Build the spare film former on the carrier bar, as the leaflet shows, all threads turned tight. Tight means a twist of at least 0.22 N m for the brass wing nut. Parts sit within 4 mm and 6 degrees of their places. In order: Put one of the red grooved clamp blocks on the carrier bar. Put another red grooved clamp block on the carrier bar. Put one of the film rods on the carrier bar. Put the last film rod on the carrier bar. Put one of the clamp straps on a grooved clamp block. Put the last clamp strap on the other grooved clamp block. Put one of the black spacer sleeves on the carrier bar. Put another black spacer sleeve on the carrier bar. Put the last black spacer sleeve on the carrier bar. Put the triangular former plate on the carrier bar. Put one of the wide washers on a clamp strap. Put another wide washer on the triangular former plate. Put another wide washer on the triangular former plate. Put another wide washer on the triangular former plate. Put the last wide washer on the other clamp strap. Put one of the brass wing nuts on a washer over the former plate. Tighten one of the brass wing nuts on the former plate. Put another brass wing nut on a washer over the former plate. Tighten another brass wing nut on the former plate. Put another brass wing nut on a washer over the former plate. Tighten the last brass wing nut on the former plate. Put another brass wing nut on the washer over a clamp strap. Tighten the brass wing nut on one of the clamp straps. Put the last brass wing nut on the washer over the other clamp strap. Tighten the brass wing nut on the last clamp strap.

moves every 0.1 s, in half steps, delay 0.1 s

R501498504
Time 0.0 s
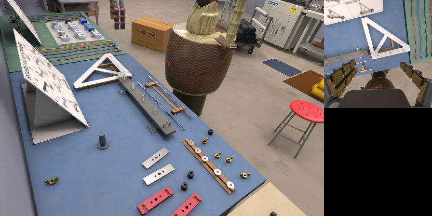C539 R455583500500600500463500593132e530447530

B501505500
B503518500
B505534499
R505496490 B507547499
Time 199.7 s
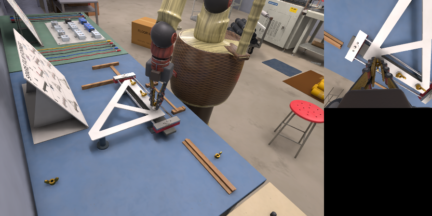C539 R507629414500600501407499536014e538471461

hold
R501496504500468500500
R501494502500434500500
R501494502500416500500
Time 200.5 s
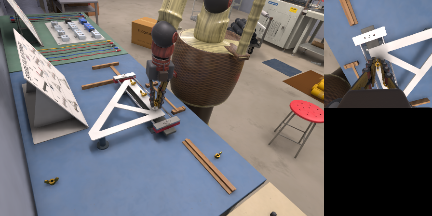C539 R508628414499600500407499464014e538470461

R500494500499416498500
R500496500499414498500
R500494500500414500500
R501494502500414500500
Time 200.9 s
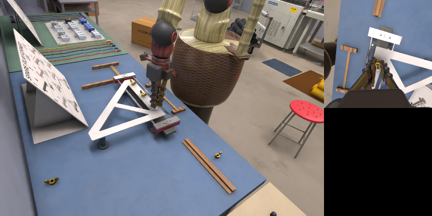C539 R507628414499600500443500418014e538470461

R501494502498414501500
R501494502498414501500
R501494502500420500500
R501496502500448500500
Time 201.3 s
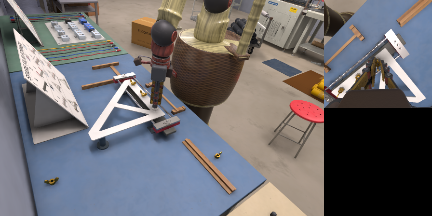C539 R507628414499600499499499400014e538470461

R501496502500478500500
hold
hold
hold
R503502501
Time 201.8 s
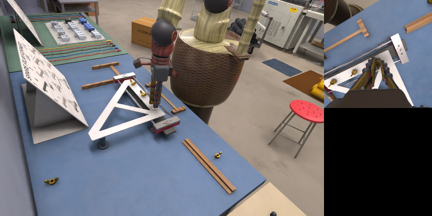C539 R507627414499600499515499401014e538470461

R503508503
R503512503
R503508503500508500500
R501504504500546500500
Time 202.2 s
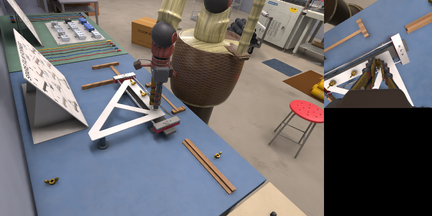C539 R508629414499600499515500401014e538471460

R499498504500590500500
R499496504498614501500
R501496504500620500500
R502498506500620500500
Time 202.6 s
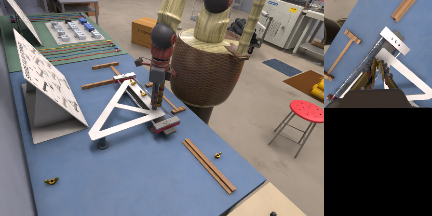C539 R507630414499600499465499406014e537471460

R501498504501620502500
R501496504501620502500
R503496503500620500500
R504496505500620500500
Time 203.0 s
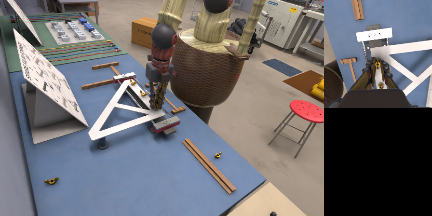C539 R507630414499600500407499463014e538471460

R502496506500614500500
R501494504500574500500
R501492504500532500500
R501492504
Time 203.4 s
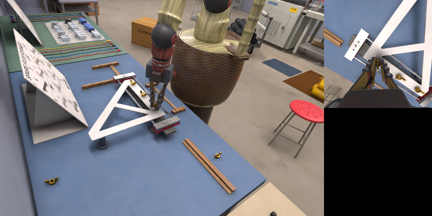C539 R508630415499600501406499534014e538471460

hold
hold
hold
R501494502
R501492502
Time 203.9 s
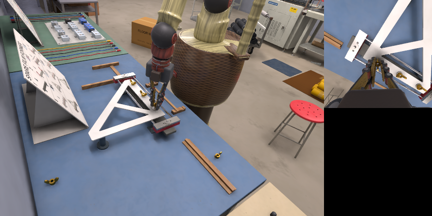C539 R508629415499600501407499536014e538471460

hold
hold
hold
R501496502500468500500
R501496502500434500500
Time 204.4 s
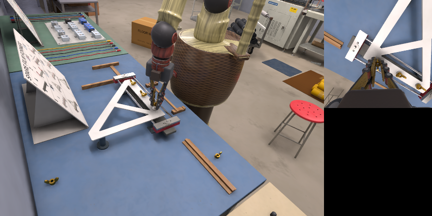C539 R508629415499600501407499536014e538471461

R500494500500414500500
R500494500500414500500
R500494500500416500500
R501496502499416498500
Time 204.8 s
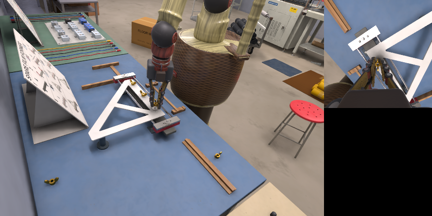C539 R508628414499600501401499486014e538470461

R501494502499414498500
R501494502498414501500
R500494500498414501500
R501496502500414500500
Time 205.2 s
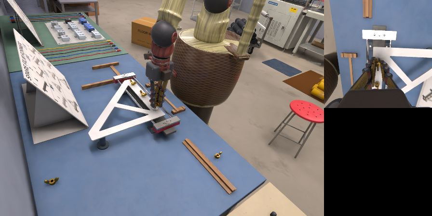C539 R507628414499600500426499433014e538470461

R500494500500414500500
R501494502500414500500
R501494502499414498500
R501496502499420498500
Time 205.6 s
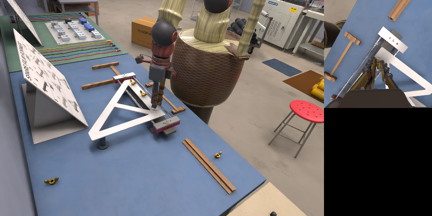C539 R507628414499600500477499403014e538470461

R501496502500448500500
R501496502
R501496502498496501500
hold
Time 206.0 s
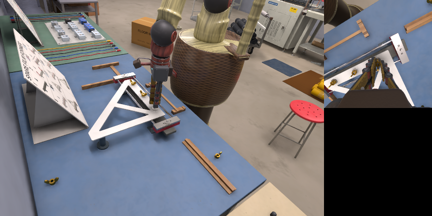C539 R507628414499600500514500401014e538470461

hold
hold
R501502504
R501506504
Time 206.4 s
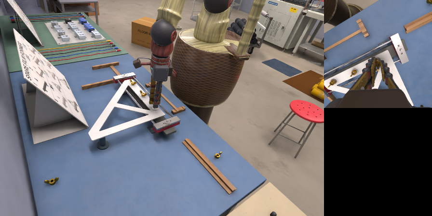C539 R507628414499600499515499401014e538470461

R501510504503500501500
R501508502501508502500
R501504502500546500500
R499498503500588500500
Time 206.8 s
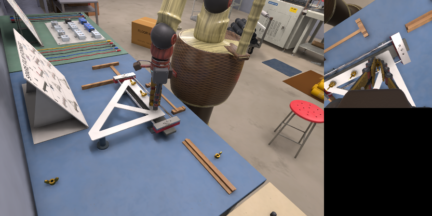C539 R507630414499600500510500401014e537471460

R497494503500614500500
R499496504500620500500
R502498506501620502500
R502498506501620502500
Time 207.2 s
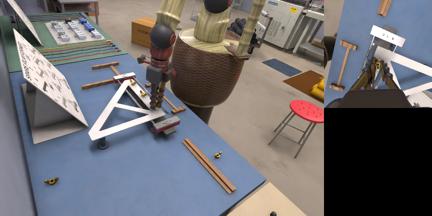C539 R507630414499600500438500422014e537471460

R503496503501620502500
R503496503500620500500
R503496503500620500500
R502496506500614500500
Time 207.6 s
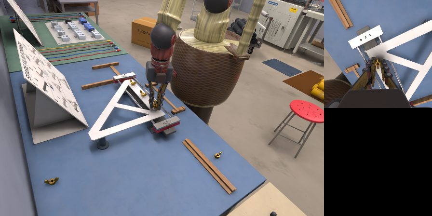C539 R507630414499600501400500493014e537472460

R501492504500574500500
R501490504500532500500
hold
hold
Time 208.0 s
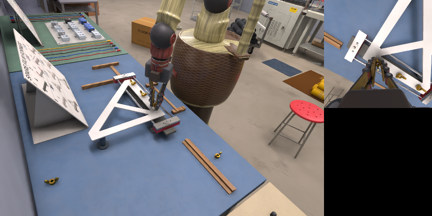C539 R507629415500600501407500537014e537471460

hold
R501494502
R501492502
hold
hold
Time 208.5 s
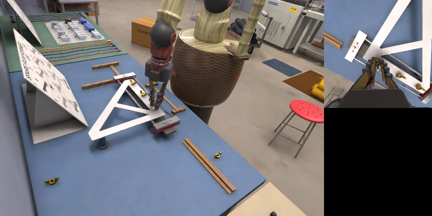C539 R507629415500600501407500536014e537471460

hold
R501496502500468500500
R501496502500434500500
R503494501500416500500
R503494501498414501500
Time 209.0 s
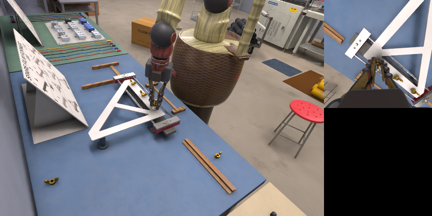C539 R507629414500600501401500516014e538471460

R503494501498414501500
R501496502499414498500
R501496502500414500500
R500494500500414500500
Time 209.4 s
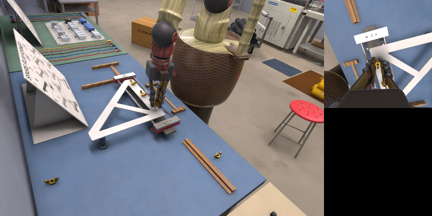C539 R508628414499600501409500458014e538470461

R501494502500414500500
R503494501500416500500
R503496501499416498500
R501494502499414498500
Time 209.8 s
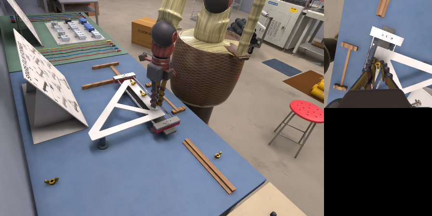C539 R507628414499600501449500414014e538470461

R501494502500414500500
R501496502498420501500
R503496501498448501500
R501496504500478500500
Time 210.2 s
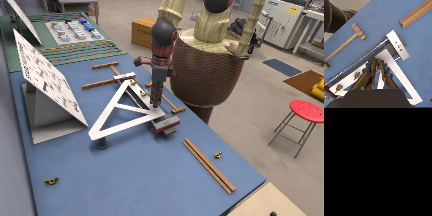C539 R507628414499600500505500400014e538470461

hold
hold
hold
R500502500
R500508500
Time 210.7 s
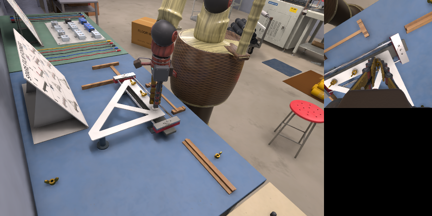C539 R507627414499600500514500401014e538470461

R500510500
R500508500498506501500
R501502502498544501500
R502498506498588501500
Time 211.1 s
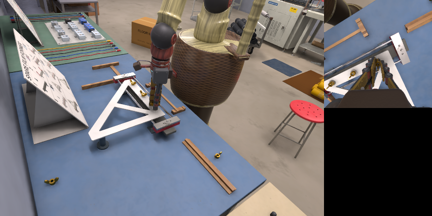C539 R507630413499600500513500401014e537471460

R499496504500616500500
R499496504500620500500
R501496504500620500500
R502496506501620502500
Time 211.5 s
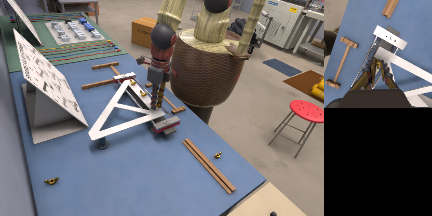C539 R507630414499600500446499416014e537471460

R504498505501620502500
R503498503500620500500
R503496503500620500500
R501496504500614500500
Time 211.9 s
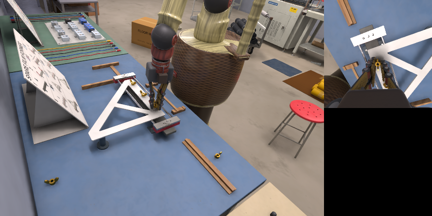C539 R507630414499600501402499483014e537472459

R501492504500574500500
R501490504500532500500
hold
hold
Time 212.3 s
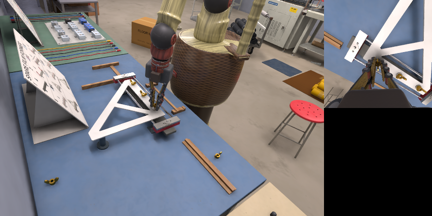C539 R507630414500600501407499536014e537471460

hold
hold
R503494501
hold
R501494504
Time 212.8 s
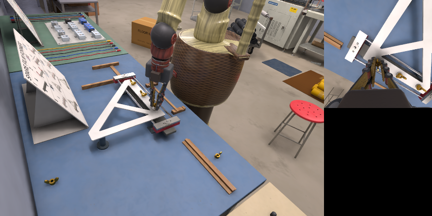C539 R508629414500600501407499536014e538471460

hold
hold
R501496502
hold
R501496502500482500500
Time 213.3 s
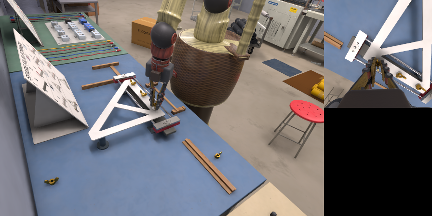C539 R508629414500600501407499536014e538471460

R501496502500450500500
R501494502500426500500
R503494501499416498500
R503494501499414498500
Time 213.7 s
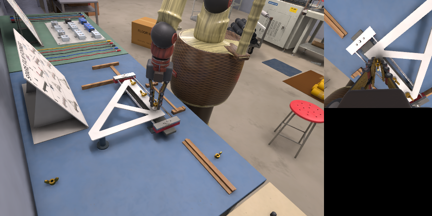C539 R507629414499600502400499501014e538471460

R501496502500414500500
R501494502498414501500
R501494502498416501500
R501494502500416500500
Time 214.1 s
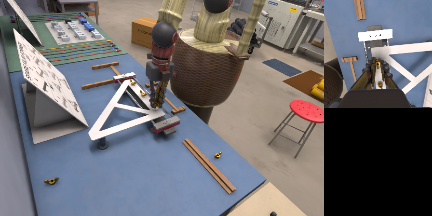C539 R508628414499600501417499444014e538470460

R501496502500414500500
R500496500499414498500
R501496502499414498500
R501494502500414500500
